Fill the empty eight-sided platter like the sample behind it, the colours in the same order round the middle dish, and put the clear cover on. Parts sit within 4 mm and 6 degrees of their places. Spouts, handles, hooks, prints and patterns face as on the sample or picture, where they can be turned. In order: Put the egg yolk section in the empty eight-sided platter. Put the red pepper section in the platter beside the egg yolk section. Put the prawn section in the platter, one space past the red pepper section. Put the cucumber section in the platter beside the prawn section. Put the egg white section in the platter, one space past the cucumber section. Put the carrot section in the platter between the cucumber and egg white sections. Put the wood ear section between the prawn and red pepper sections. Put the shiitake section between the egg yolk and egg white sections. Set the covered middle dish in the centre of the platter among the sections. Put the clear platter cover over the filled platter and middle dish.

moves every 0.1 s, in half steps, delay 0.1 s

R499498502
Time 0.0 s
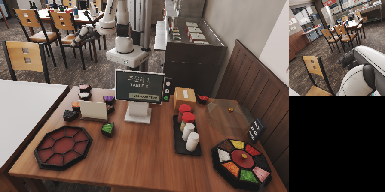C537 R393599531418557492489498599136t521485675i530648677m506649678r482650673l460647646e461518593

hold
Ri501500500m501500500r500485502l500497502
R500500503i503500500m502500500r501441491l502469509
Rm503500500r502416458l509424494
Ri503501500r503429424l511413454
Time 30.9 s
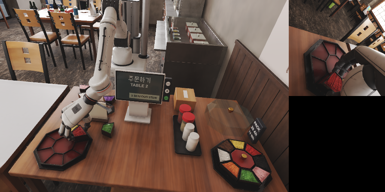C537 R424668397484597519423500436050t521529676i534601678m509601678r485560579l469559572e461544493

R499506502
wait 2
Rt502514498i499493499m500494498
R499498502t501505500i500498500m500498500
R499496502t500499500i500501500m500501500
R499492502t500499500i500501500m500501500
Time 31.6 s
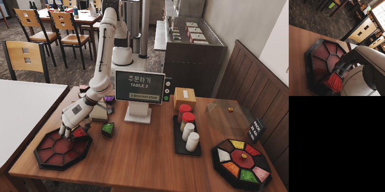C537 R424668397484597519423500436052t521528677i534601678m509602678r485560579l469559572e461544493

R500484503t500499500i500502500m500502500
R500472503t500498500i500502500m500502500
R498454506500504500500t500495500i500506500m500507500r500499502l500499502
R495440514498510499500t500493500i500508500m500509500r501496504
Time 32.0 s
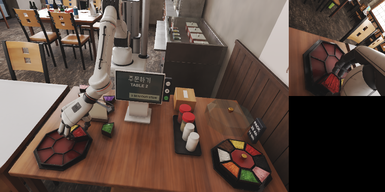C537 R424664397484597519423500436057t521526677i534604678m509604678r485560580l469559572e461543495

R493438530498518499500t500495500m500507500r500498508l501497507
R489444544500528497500r500499506l501498505
R486448555500534497500r500500504l502497505
R484448558498536499500t501500500r500500503l501499506
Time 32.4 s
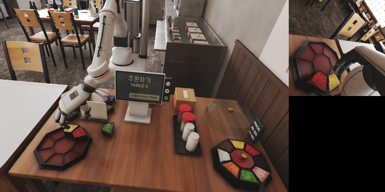C537 R422650406490598519412500453070t521520677i534611678m509612678r486558587l469556579e461535503

R484448561498538499500r500500503
R483450562498540499500r500500503
R483452562498538499500r500500503l500500502
R483458562498538499500r500500503
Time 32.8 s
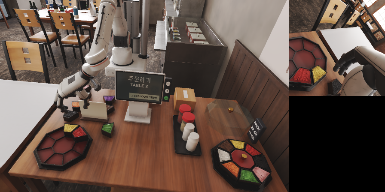C537 R419639419496598517402500480070t522520677i534611678m509612678r486557591l470555584e461529511

R484470561498538499500
R485484564500538500500
R485494564500540500500
R485498564500540500500
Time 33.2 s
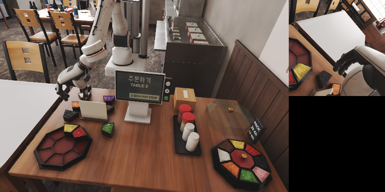C537 R417635432501599515400500508070t522520677i534611678m509612678r486557593l469555585e460526516

R485500564499538502500
R485500564497538500500
R485504564497538500500
R485508564499538502500
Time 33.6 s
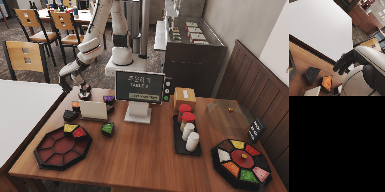C537 R414635445505599511407501536070t522520677i534611678m509612678r486557593l469555585e458524520

R485514564499538502500
R485520564499540502500
R485524564499540502500
R486526562499538502500
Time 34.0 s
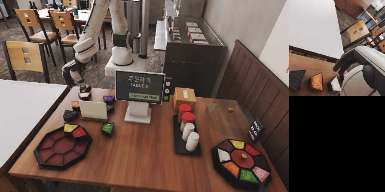C537 R411639458506600507421501562070t522520677i534611678m509612678r486557593l469555585e456523523

R488526563499538502500
R488526563500538503500
R486526562500538503500
R486526562500538503500
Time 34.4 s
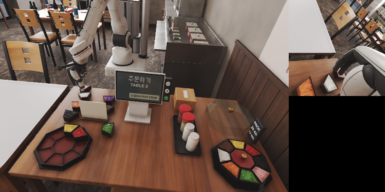C537 R409645469506600504439500580070t522520677i534611678m509612678r486557593l469555585e454522524

R488524563499538504500
R489524562499536504500
R489524562500536503500
R487524560500538503500
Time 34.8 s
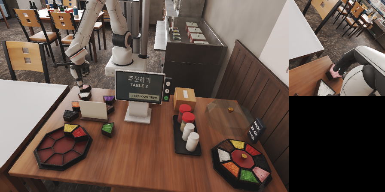C537 R406651484504600501468500595070t522520677i534611678m509612678r486557593l469555585e450522526

R487526560499538504500
R489526562499538504500
R488524559500536503500
R489520554500532503500
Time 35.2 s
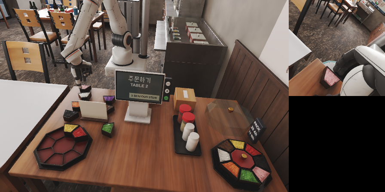C537 R403656495501600499493501600070t522520677i534611678m509612678r486557593l469555585e447522528

R492516541502526501500
R495510526502516501500
R499504512
hold
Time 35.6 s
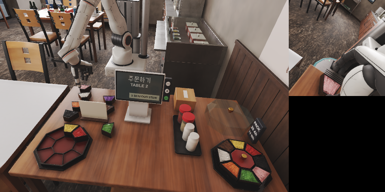C537 R402660503500600500509500600070t522520677i534611678m509612678r486557593l469555585e444522529

R500498500
R500500500500500500500
hold
R503504500
R505510496
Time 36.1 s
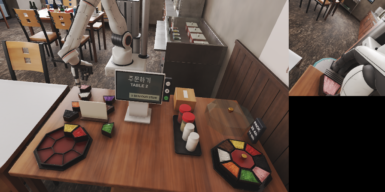C537 R402660503500600500509500600070t522520677i534611678m509612678r486557593l469555585e444523529

R507522498
R505530496
R503534500
R502530501500502500500
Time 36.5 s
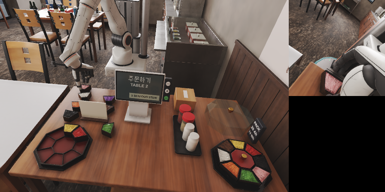C537 R403666502500600500509500600070t522520677i534611678m509612678r486557593l469555585e442525525

R502522501
R500512500
R500504500
hold
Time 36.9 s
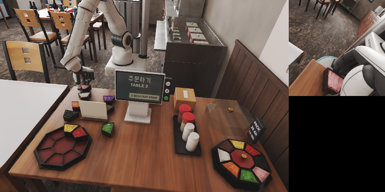C537 R403670502500600500510500599070t522520677i534611678m509612678r486557593l469555585e440526523

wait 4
R502500501
hold
hold
R500498503
hold
Rt500506500i500494500m500494500
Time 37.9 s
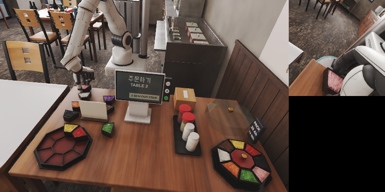C537 R403670502500600500510500599070t522520677i534611678m509612678r486557593l469555585e440526523

Rt500512500i500489500m500488500
Rt500512500i500488500m500487500
Rt500511500i500494500m500494500
Rt500502499i500499499m500498499
